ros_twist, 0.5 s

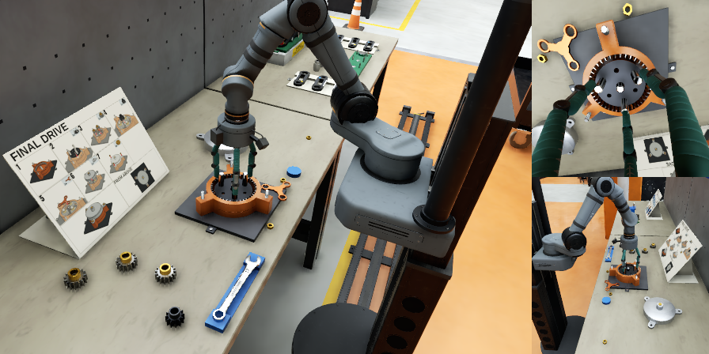R 466 68 88, 0 0 -100, -49 87 0, 96. Base. Camera 59 974 818, 26 -77 -58, -92 -38 8

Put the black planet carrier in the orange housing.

twist: {linear: {x: 0.000, y: 0.000, z: -0.025}, angular: {x: 0.00, y: 0.00, z: 0.00}}
gripper: {position: 0.088}
cmd_vel: {linear: {x: 0.000, y: 0.000}, angular: {z: 0.000}}
